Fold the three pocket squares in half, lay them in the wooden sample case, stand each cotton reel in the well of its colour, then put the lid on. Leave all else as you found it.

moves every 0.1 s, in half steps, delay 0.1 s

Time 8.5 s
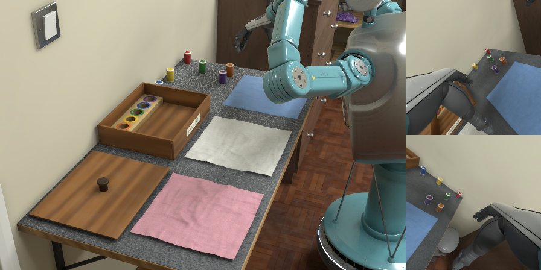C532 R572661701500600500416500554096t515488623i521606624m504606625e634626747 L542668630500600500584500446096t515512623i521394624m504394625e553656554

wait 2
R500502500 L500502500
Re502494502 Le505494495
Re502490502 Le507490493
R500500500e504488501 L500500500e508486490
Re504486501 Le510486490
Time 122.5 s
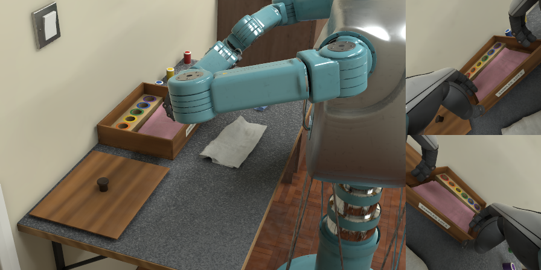C532 R508689608500600500409500541034t515522625i521571625m504571626e570645661 L490689567500600500591500459034t515478624i521429625m504428626e495631486

R544508485500504500500 L535510491500504500500
R539510485 L532512489e500504500
R537514485500502500500 L529516491500504500500
R536522488500504500500 L526520494
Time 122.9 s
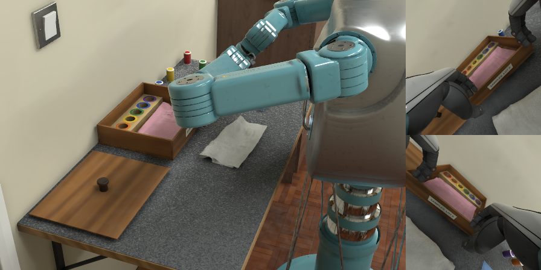C532 R518692605500600500410500543034t515522625i521571625m504571626e571648661 L498692564500600500590500456034t515478624i521429625m504428626e495633485

R532528489 L523528493499502498500
R531534490499502498500 L521532494499502498500
R525534492e509516494 L517534495500502500500
R521534494500502500500e507514495 L514534497500502500500
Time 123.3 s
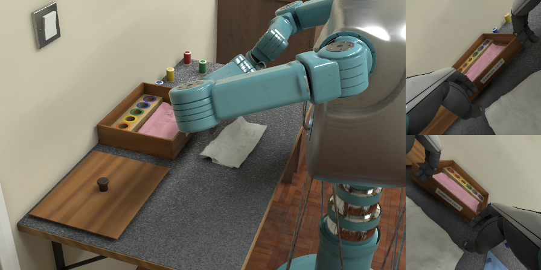C532 R524697603500600500411500545034t515522625i521571625m504571626e574653660 L502697563500600500589500455034t515478624i521429625m504428626e496637485

R517530493 L510530498500502500500
R513522495500502500500 L507522497
R506510498 L504510499
hold
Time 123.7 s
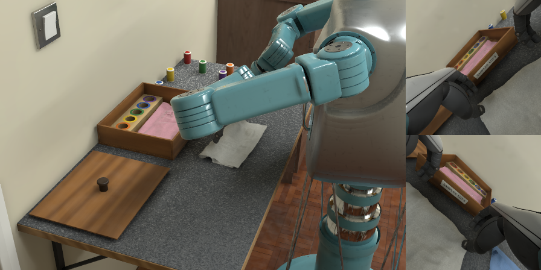C532 R528703602500600500411500546034t515522625i521571625m504571626e575655659 L504703563500600500589500454034t515478624i521429625m504428626e497640485

hold
R496506501 L496506501
R494512502499500498500 L494512502499500498500
R493516503 L493516505
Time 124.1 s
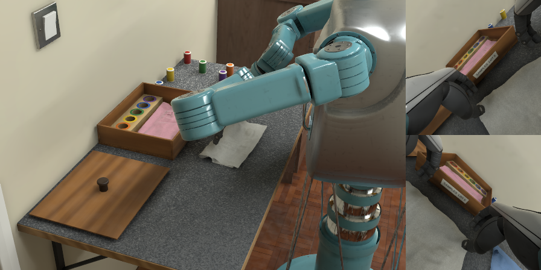C532 R527704602500600500411500546034t515522625i521571625m504571626e575655659 L504704563501600499589499454034t515478624i521429625m504428626e497641485

R491518504499500498500 L491518506499500498500
R493518503499500498500 L491518506499502498500
R493518503499500496500 L491518504e500500504
R493516503 L491518504499500498500
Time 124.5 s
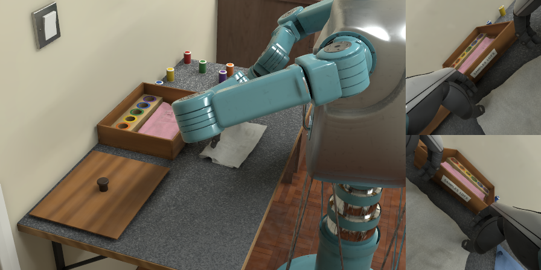C532 R525708603503600499411503546034t515522625i521571625m504571626e576656659 L502708564502600499589498454034t515478624i521429625m504428626e497642486

R493514503 L493514503
L497506503
R498502501 L498502501
hold
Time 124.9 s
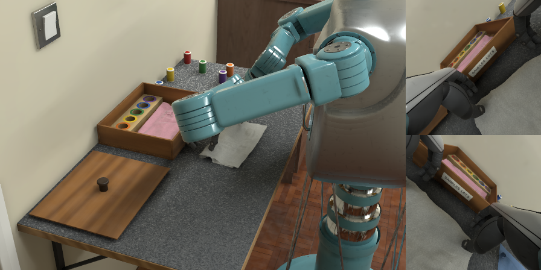C532 R524710603503600499411503546034t515522625i521571625m504571626e576657659 L501710564503600499589497454034t515478624i521429625m504428626e497642487

hold
R500502500
R500508500 L500508500
R502514499 L500514500
R502516499 L502516499
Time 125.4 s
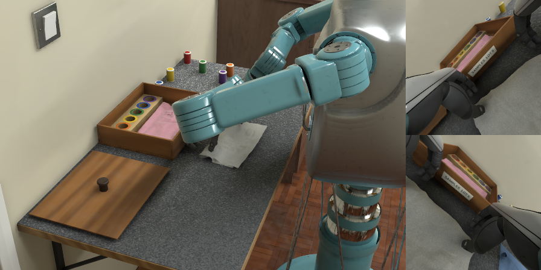C532 R524711603503600499411503546034t515522625i521571625m504571626e576658659 L501711564503600499589497454034t515478624i521429625m504428626e498643487

R502514499 L502514499
R500510500 L500512500
R500508500 L500510500
R500506500 L500508500
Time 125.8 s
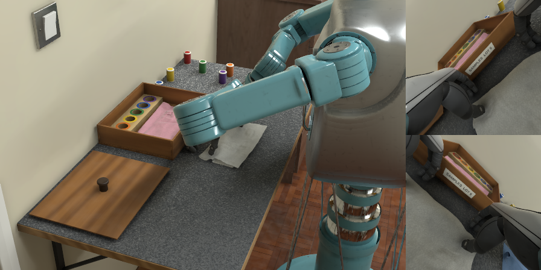C532 R524713603502600499411503546033t515522625i521571625m504570625e577658658 L501713564502600499589497454034t515478624i521429625m504429625e498645487

Rm501501500
L502506499
Rm501502500 Lm500499500
L502504499
hold
Ri501501501 Li501499501
Rm499501500
Rm499500500
Ri501502500
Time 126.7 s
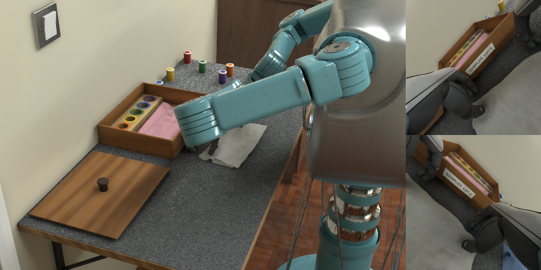C532 R524713603502600499411502546034t515522625i521570626m504572625e577658658 L501713565502600499589498454034t515478624i521429626m504429625e498645487

Rt500504500i500497500m500497500 Lt500497500i500503500m500503500
R502504499501498502500t500506500i500494500m500495500 L502506499501500502500t500495500i500506500m500505500
R504504499503498503500i500495500m500495500 L504504499501500504500i500506500
R506504498503500503500t500506500i500494500m500495500 L507504495t500496500i500507499m500505500
R504504499t500506500i500494500m500495500 L505504496501500502500t500496500i500507499m500505500
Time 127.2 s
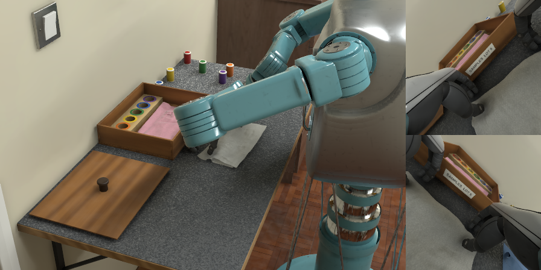C532 R525713603500600500411500546025t515526625i521565626m504567625e577659658 L502713564500600500589500454024t515473624i521435626m504434625e498645486

R504504500t500506500i500494500m500495500 L505504496t500496500i500506500m500505500
R504504500t500506500i500494500m500495500 Lt500496500i500504500m500505500
R504504499t500507499i500494500m500495500 L503504497t500497500i500505500m500505500
R504504499t500508499i500494500m500495500 L503504497t500496500i500506500m500505500
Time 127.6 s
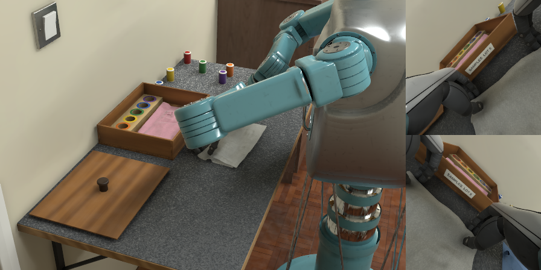C532 R526713602500600500411500546014t515530625i521558626m504561625e577659658 L503713564499600501589501454013t515469624i521441625m504440625e499646486

R504504499t500508499i500493499m500495500 L503504497t500496500m500505500
R504504500i500493499m500495500 L503504497t500496500i500506500m500505500
Ri500493499m500495500 Lt500496500i500506499m500505500
Rt500501500m500494500 Lt500495500i500507499m500505500
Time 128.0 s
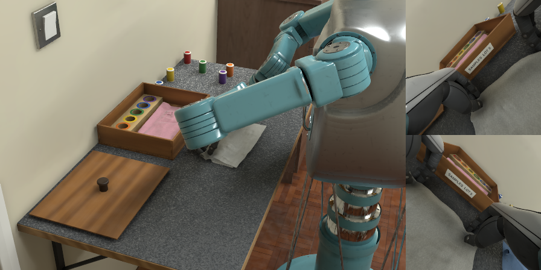C532 R527713602500600500411499546004t515535625i522553626m504555626e577660658 L503713564499600501589501454004t515465624i522447626m504446625e499646486

Rm500494500 Lt500495500i500507499m500505500
Rt500501499i499498499m500494499 Lt500494500m500505500
Rt500507498i499495498m500498498 Lt500496499i499502499m500501499
Rt501515495i498490496m501496497 Lt501489496i498507497m500503498
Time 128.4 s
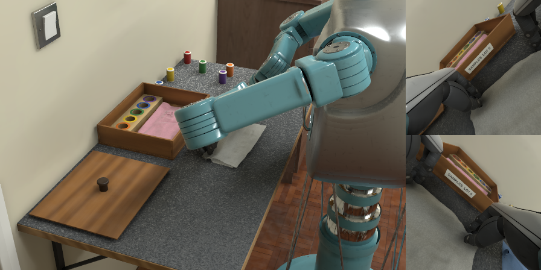C532 R526713602499600501411499546003t515533625i522551626m504551626e577660658 L503713564500600501589501454000t515464625i522450625m504450626e499646486

Rt502521493i498486494m501494496 Lt502481493i498512495m500506497
Rt502522493i498485494 L498504501t502478492i498514494m501507497
hold
R500506500t502520493 Li499514494
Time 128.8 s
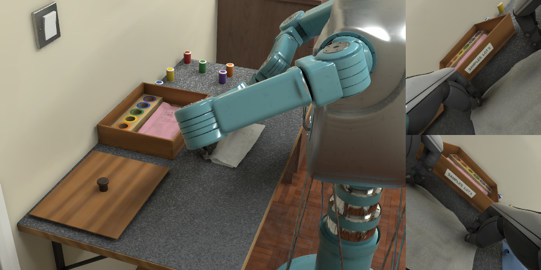C532 R526713602499600501411499546000t514536625i518550625m504551625e577660658 L503713564500600500589501454000t514463625i517450625m505453624e499646486

L499504498
hold
hold
R503496501 L500496500
R503488501499500498500 L500488500499500498500
